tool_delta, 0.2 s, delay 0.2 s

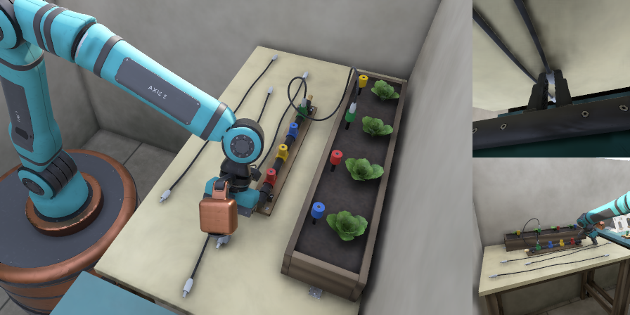R -29 741 444, -21 85 -49, 92 -1 -40, 12. Camera 762, 0 74 68, 100 0 0

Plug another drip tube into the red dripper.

R506532436488531520488
